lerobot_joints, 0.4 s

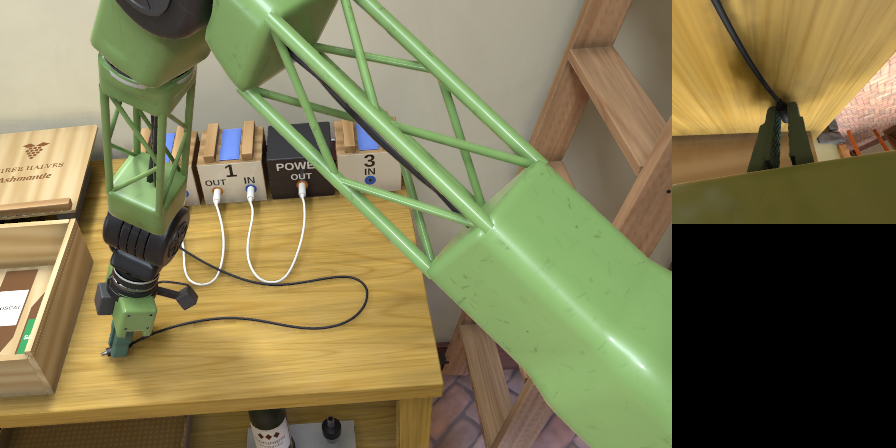R joints -10 54 105 -108 -22 52, 874 235 859, 14 39 -91, -94 33 -1, 11. Torso joints 750. Base. Camera 141 390 1697, 57 -47 -68, -67 -74 -5
{"j1.pos": -10.3, "j2.pos": 54.2, "j3.pos": 105.4, "j4.pos": -108.5, "j5.pos": -21.9, "j6.pos": 51.9, "grip.pos": 11, "t1.pos": 750.0, "forward.pos": 0.0, "left.pos": 0.0, "turn_left.pos": 0.0}

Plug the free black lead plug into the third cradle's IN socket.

{"j1.pos": -8.0, "j2.pos": 49.3, "j3.pos": 109.1, "j4.pos": -111.3, "j5.pos": -18.0, "j6.pos": 63.6, "grip.pos": 0, "t1.pos": 750.0, "forward.pos": 0.1, "left.pos": 0.0, "turn_left.pos": 0.0}
